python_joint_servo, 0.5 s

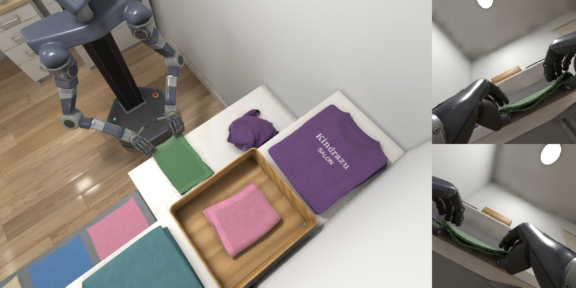R joints 55 28 -109 70 -124 -64 153, 554 -78 6, 96 25 -9, 9 1 100, 19, tips 15 28 125, 21 62 126, 4 62 125, -13 62 122, -27 65 109. L joints 53 22 -102 69 -132 -61 155, 554 63 5, 96 -26 -8, -8 1 -100, 19, tips 15 -29 124, 21 -61 126, 4 -64 125, -13 -62 122, -28 -64 109. Torso joints 430. Base. Camera 1132 -93 1286, -30 22 -93, 59 81 0
right.servo_j([0.953, 0.483, -1.894, 1.227, -2.167, -1.115, 2.664])
right.gripper.move(0.019)
right.move_thumb(0.015, 0.028, 0.125)
right.move_index(0.021, 0.062, 0.126)
right.move_middle(0.004, 0.062, 0.125)
right.move_ring(-0.013, 0.062, 0.122)
right.move_little(-0.027, 0.065, 0.109)
left.servo_j([0.924, 0.392, -1.776, 1.203, -2.298, -1.067, 2.700])
left.gripper.move(0.019)
left.move_thumb(0.015, -0.029, 0.124)
left.move_index(0.021, -0.061, 0.126)
left.move_middle(0.004, -0.064, 0.125)
left.move_ring(-0.013, -0.062, 0.122)
left.move_little(-0.028, -0.064, 0.109)
torso.move(0.430)
base.move(0.000, 0.000, 0.000)

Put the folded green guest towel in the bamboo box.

right.servo_j([0.969, 0.484, -1.908, 1.245, -2.165, -1.109, 2.655])
right.gripper.move(0.000)
right.move_thumb(0.015, 0.040, 0.125)
right.move_index(0.021, 0.050, 0.126)
right.move_middle(0.004, 0.053, 0.126)
right.move_ring(-0.013, 0.052, 0.122)
right.move_little(-0.028, 0.056, 0.109)
left.servo_j([0.942, 0.392, -1.789, 1.219, -2.298, -1.060, 2.695])
left.gripper.move(0.000)
left.move_thumb(0.015, -0.037, 0.124)
left.move_index(0.021, -0.051, 0.126)
left.move_middle(0.004, -0.055, 0.125)
left.move_ring(-0.013, -0.052, 0.122)
left.move_little(-0.028, -0.055, 0.109)
